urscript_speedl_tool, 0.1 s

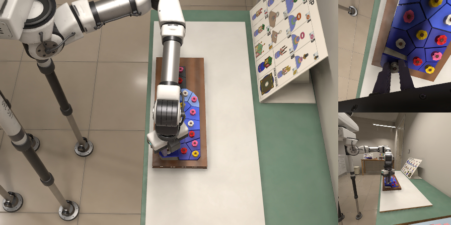R -9 1169 551, 0 100 1, 86 -1 50, 16. Base. Camera 1246, 0 86 50, 100 0 0

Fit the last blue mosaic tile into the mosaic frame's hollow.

speedl(in_tool([0.006, 0.003, 0.036, 0.00, -0.01, 0.18]), a=5)
rq_move(255)
set_base([0.000, 0.000, 0.00])
